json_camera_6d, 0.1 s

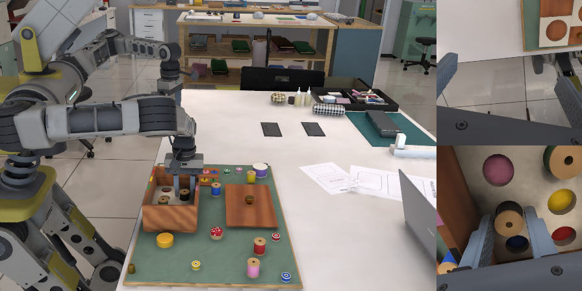R -102 141 1243, -3 91 41, -100 -2 -2, 34. L -169 -123 1463, -3 91 41, -33 37 -87, 110. Base. Camera 693, 3 -91 -41
{"right": {"position": [-0.102, 0.141, 1.243], "rotation": [0.008, 0.409, -0.912, -1.000, -0.020, -0.018], "gripper": 0.034}, "left": {"position": [-0.169, -0.123, 1.463], "rotation": [0.945, 0.159, -0.286, -0.326, 0.374, -0.868], "gripper": 0.110}, "base": [0.000, 0.000, 0.000]}

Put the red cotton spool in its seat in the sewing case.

{"right": {"position": [-0.101, 0.113, 1.229], "rotation": [0.007, 0.409, -0.912, -1.000, -0.019, -0.016], "gripper": 0.034}, "left": {"position": [-0.169, -0.123, 1.463], "rotation": [0.945, 0.159, -0.287, -0.326, 0.374, -0.868], "gripper": 0.110}, "base": [0.000, 0.000, 0.000]}
